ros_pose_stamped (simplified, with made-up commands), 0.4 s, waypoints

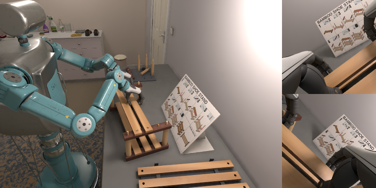R 551 -72 190, 0 0 -100, 99 16 0, 36, tips 15 21 124, 21 72 125, 5 72 125. L 526 99 190, 2 -16 -99, -99 -15 0, 36, tips 15 -20 124, 21 -71 125, 4 -71 126. Base. Camera 438 -840 767, 16 82 -55, 98 -19 0
right_pose: {position: {x: 0.5515, y: -0.0720, z: 0.1902}, orientation: {x: -0.646, y: -0.763, z: 0.002, w: 0.001}}
right_gripper: {position: 0.0357}
right_thumb: {thumb_x: 0.0155, thumb_y: 0.0211, thumb_z: 0.1243}
right_index: {index_x: 0.0209, index_y: 0.0718, index_z: 0.1252}
right_middle: {middle_x: 0.0047, middle_y: 0.0718, middle_z: 0.1252}
left_pose: {position: {x: 0.5264, y: 0.0991, z: 0.1901}, orientation: {x: 0.756, y: -0.649, z: 0.061, w: 0.056}}
left_gripper: {position: 0.0360}
left_thumb: {thumb_x: 0.0145, thumb_y: -0.0197, thumb_z: 0.1245}
left_index: {index_x: 0.0210, index_y: -0.0706, index_z: 0.1252}
left_middle: {middle_x: 0.0038, middle_y: -0.0708, middle_z: 0.1256}
base: {forward: 0.0000, left: 0.0000, turn_left: 0.000}

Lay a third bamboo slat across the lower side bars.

right_pose: {position: {x: 0.5494, y: -0.0801, z: 0.2265}, orientation: {x: -0.633, y: -0.774, z: 0.003, w: 0.001}}
right_gripper: {position: 0.0448}
right_thumb: {thumb_x: 0.0155, thumb_y: 0.0161, thumb_z: 0.1243}
right_index: {index_x: 0.0209, index_y: 0.0767, index_z: 0.1252}
right_middle: {middle_x: 0.0047, middle_y: 0.0768, middle_z: 0.1252}
left_pose: {position: {x: 0.5266, y: 0.0993, z: 0.1989}, orientation: {x: 0.756, y: -0.649, z: 0.061, w: 0.055}}
left_gripper: {position: 0.0452}
left_thumb: {thumb_x: 0.0155, thumb_y: -0.0168, thumb_z: 0.1244}
left_index: {index_x: 0.0210, index_y: -0.0756, index_z: 0.1252}
left_middle: {middle_x: 0.0038, middle_y: -0.0768, middle_z: 0.1256}
